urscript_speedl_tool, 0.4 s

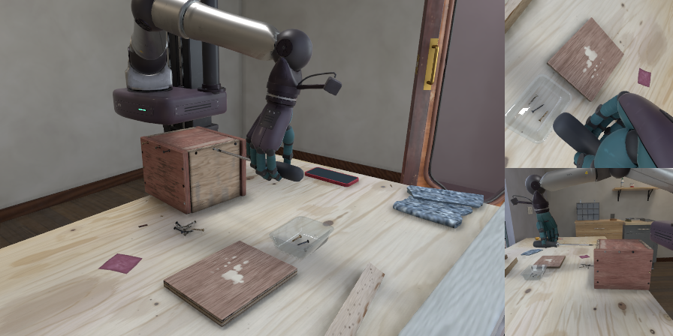R 60 266 769, 21 89 41, -61 45 -66, 22, tips 14 27 124, 19 64 125, 4 65 124, -12 61 121, -28 61 109. Camera 422, 0 32 95, 100 0 0

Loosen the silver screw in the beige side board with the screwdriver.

speedl(in_tool([0.000, -0.004, 0.000, -0.70, -0.04, 0.09]), a=5)
rq_move(235)
set_thumb([0.000, 0.000, 0.000])
set_index([0.000, 0.000, 0.000])
set_middle([0.000, 0.000, 0.000])
set_ring([0.000, 0.000, 0.000])
set_little([0.000, 0.000, 0.000])
